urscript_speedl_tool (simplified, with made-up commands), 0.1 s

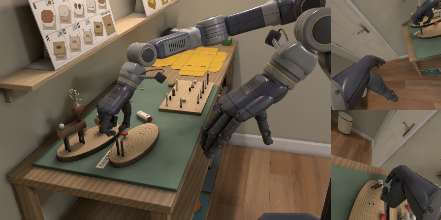R -153 470 782, -6 100 -6, -67 -8 -74, 4, tips 17 33 106, 18 61 108, 6 44 73, -10 40 65, -22 39 59. L 123 332 511, 0 100 0, 99 0 12, 96, tips 15 12 123, 21 -106 124, 4 -106 125, -13 -107 122, -28 -104 102. Base. Camera 565, -2 45 89, 100 3 0

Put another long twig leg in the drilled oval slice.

right: speedl(in_tool([-0.027, -0.163, -0.041, 0.00, -0.02, 0.04]), a=5)
right: rq_move(243)
right: set_thumb([0.000, 0.000, 0.000])
right: set_index([0.000, 0.000, 0.000])
right: set_middle([0.000, 0.000, 0.000])
right: set_ring([0.000, 0.000, 0.000])
right: set_little([0.000, 0.000, 0.000])
left: speedl(in_tool([0.000, 0.000, 0.000, 0.00, 0.00, 0.00]), a=5)
left: rq_move(0)
left: set_thumb([0.000, 0.000, 0.000])
left: set_index([0.000, 0.000, 0.000])
left: set_middle([0.000, 0.000, 0.000])
left: set_ring([0.000, 0.000, 0.000])
left: set_little([0.000, 0.000, 0.000])
set_base([0.000, 0.000, 0.00])
